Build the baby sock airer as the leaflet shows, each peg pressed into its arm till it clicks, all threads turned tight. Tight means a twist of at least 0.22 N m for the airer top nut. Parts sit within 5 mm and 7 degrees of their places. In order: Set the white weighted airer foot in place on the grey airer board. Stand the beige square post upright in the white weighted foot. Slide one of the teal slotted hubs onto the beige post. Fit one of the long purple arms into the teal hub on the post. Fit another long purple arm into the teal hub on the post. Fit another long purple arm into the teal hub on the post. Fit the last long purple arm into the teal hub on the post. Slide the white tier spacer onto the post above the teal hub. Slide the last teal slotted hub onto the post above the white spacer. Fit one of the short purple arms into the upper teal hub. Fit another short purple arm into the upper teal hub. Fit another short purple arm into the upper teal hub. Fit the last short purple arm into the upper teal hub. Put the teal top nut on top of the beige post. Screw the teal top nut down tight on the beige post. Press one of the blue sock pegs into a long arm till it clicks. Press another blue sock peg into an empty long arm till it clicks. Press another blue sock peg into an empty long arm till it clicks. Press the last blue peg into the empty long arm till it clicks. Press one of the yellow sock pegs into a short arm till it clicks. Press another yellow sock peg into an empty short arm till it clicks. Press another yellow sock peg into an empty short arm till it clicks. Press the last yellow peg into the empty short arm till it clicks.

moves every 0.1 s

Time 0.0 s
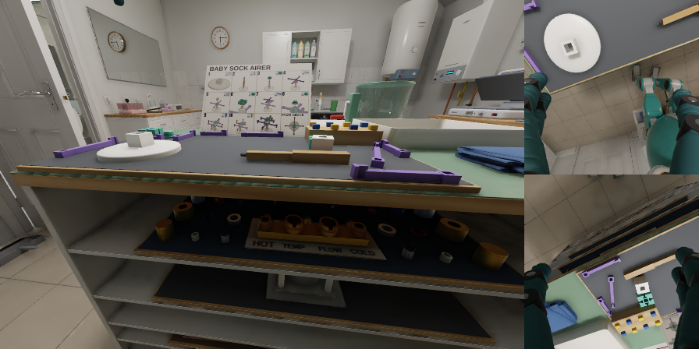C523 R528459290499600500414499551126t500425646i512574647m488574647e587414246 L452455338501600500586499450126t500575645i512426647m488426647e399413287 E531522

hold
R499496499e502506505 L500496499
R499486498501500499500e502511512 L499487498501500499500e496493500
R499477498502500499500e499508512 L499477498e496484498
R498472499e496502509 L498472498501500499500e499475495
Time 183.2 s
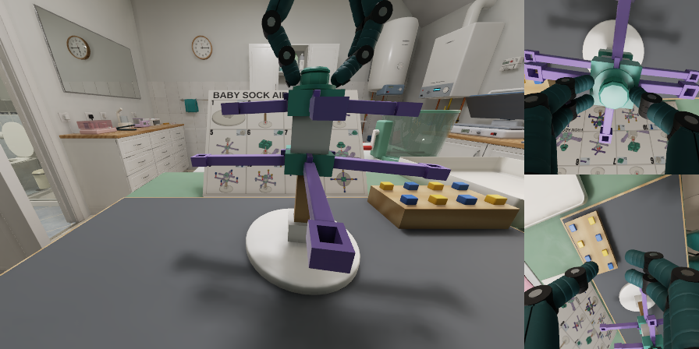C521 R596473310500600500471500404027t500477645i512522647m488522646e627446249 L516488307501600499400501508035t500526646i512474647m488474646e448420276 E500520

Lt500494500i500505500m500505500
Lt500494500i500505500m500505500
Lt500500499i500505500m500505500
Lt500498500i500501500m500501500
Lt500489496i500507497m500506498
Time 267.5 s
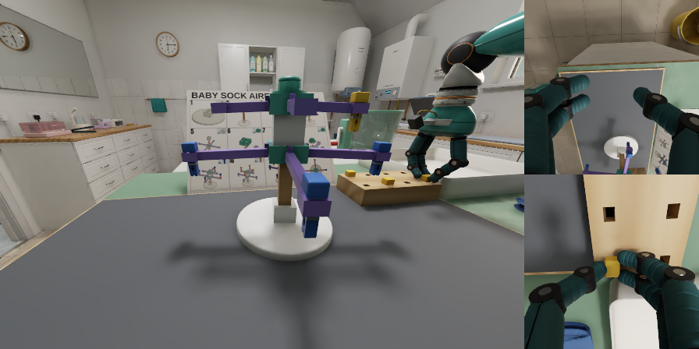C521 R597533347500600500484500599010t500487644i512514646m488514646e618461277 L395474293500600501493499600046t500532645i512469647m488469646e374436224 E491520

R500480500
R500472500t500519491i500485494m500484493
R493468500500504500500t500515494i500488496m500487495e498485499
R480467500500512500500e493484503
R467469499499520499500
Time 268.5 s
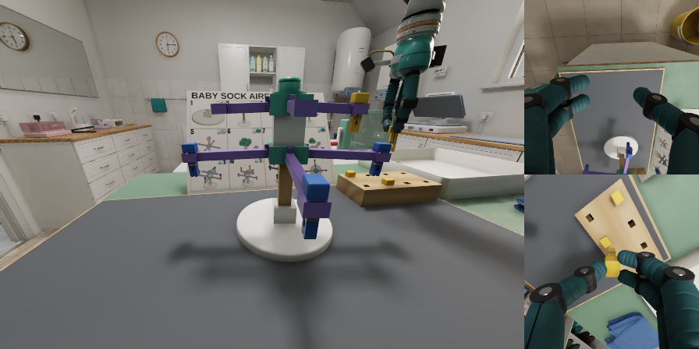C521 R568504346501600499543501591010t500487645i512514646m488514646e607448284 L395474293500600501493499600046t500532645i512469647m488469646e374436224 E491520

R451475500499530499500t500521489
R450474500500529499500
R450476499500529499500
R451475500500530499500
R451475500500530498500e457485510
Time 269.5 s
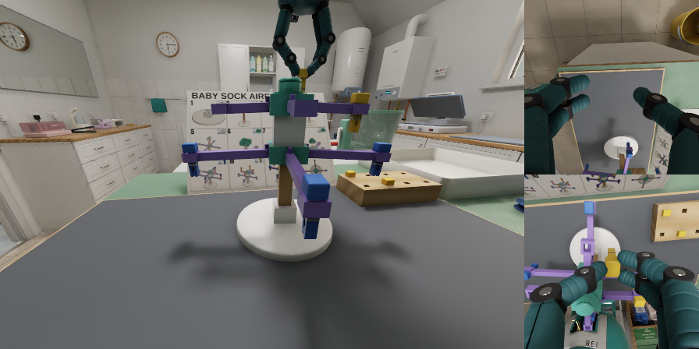C521 R518479345503600495599497510009t500487645i512514646m488514646e565436294 L395474293500600501493499600046t500532645i512469647m488469646e374436224 E491520

R489503500500507500500t500514494i500487495m500487495
R497502500
hold
hold
hold
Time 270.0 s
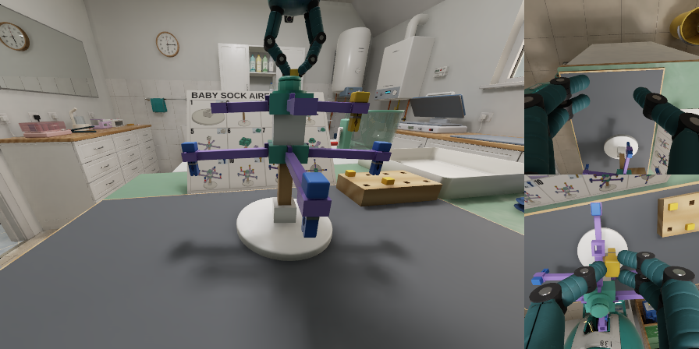C521 R515480345503600495600497504010t500487645i512514646m488514646e563436295 L395473293500600501493499600046t500532645i512469647m488469646e374436224 E491520

R495500500501500500500
R491500499502500501500
R489499498502499501500
R491499498502499501500
R494502499
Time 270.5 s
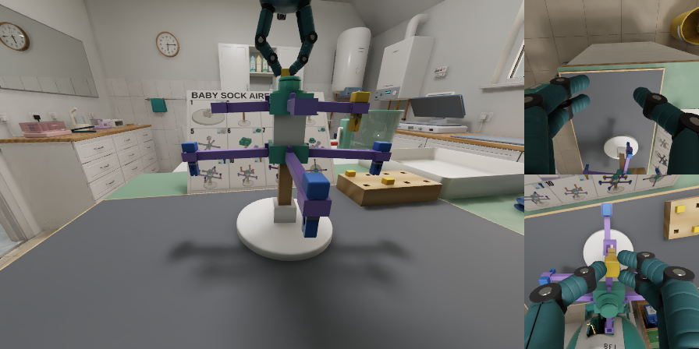C521 R510479345502600498600499505010t500487645i512514646m488514646e561435295 L395474293500600501493499600046t500532645i512469647m488469646e374436224 E491520

R498503500
R500504500
R500504500
R500504500
R500503500
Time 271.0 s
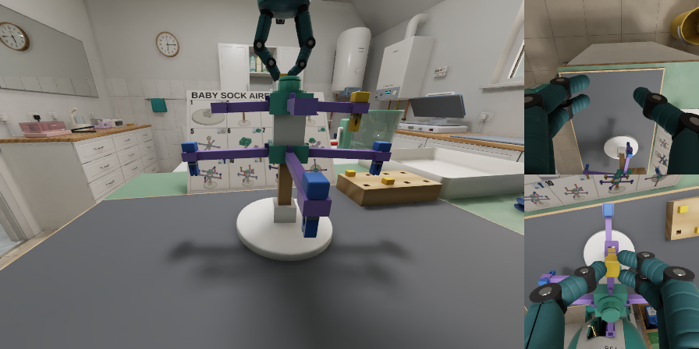C521 R510482345502600498600498505010t500487645i512514646m488514646e562436295 L395474293500600501493499600046t500532645i512469647m488469646e374436224 E491520

R500503500
R500504500
hold
hold
hold
R500506501499501500500
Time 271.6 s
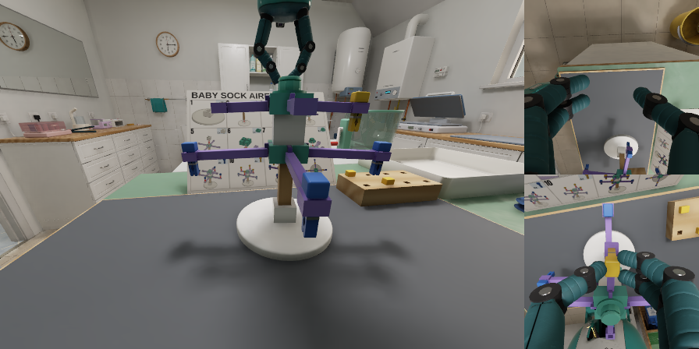C521 R510483345502600498600499505010t500487645i512514646m488514646e562437295 L395474293500600501493499600046t500532645i512469647m488469646e374436224 E491520

R500513501498501500500
R499517500499499500500
R499516498500498501500
R499512498500498501500
R498508499500498500500
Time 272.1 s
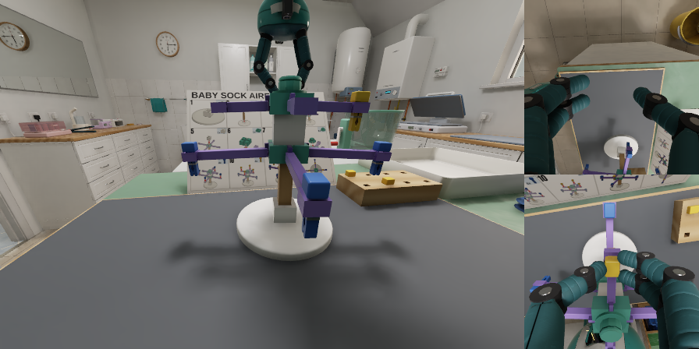C521 R510490344501600496600499506010t500487645i512514646m488514646e564441296 L395474293500600501493499600046t500532645i512469647m488469646e374436224 E491520

R498506502498498500500
R499506505496499500500
R500507506496500500500
R500509505497500500500t500516493i500486494
R500510503498500500500t500518491i500484493m500485494
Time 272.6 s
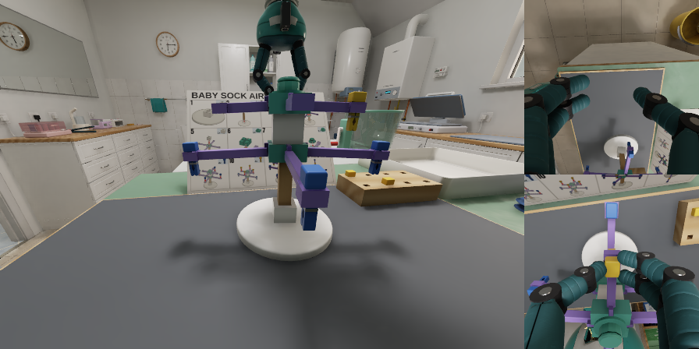C521 R509493347501600491600500508010t500487645i512514646m488514646e559444298 L395474293500600501493499600046t500532645i512469647m488469646e374436224 E491520

R500511502498500500500t500520490i500483492m500483493
R500511501t500521490i500482492m500482493
R500509500
R500504498501500499500t500521489i500483494
R500500496502500499500
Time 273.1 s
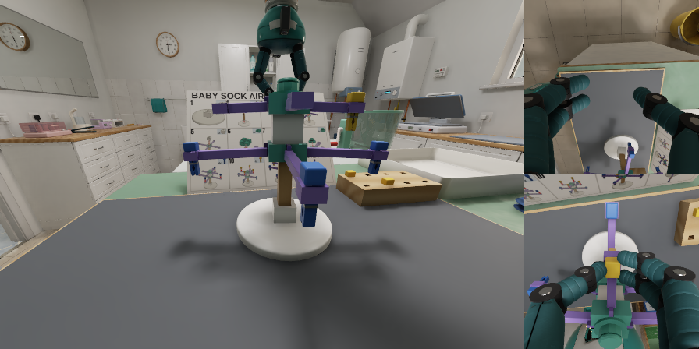C521 R509493347501600491600500508009t500487644i512514646m488513646e558444298 L395474293500600500493500600046t500532645i512469647m488469646e374436225 E491520

R500497493504500500500
R500495491505500500500e517488495
R500494493504500500500
R500494496t500519490i500484493m500484493
R500496499t500514494i500488495m500487495
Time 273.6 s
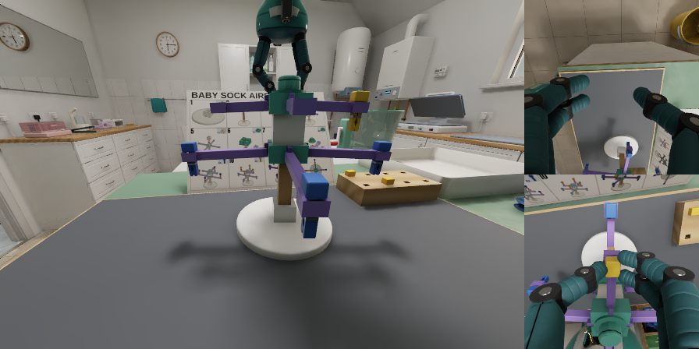C521 R509491344501600497600499508009t500487644i512514646m488514646e564440296 L395473293500600501493499600046t500532645i512469647m488469646e374436224 E491520

hold
Rt500515493
hold
Rt500512495i500491497m500490496
R500502501t500504499i500497499m500497499
